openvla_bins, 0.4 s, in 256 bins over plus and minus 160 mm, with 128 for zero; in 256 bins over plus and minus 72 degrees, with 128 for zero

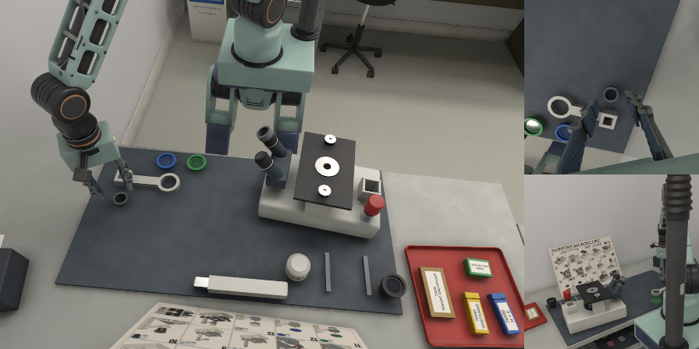R -351 29 793, -6 56 83, -90 33 -29, 52. Base. Camera 767, 5 -56 -83

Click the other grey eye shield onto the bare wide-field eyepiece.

127 143 150 128 128 128 96 128 128 128
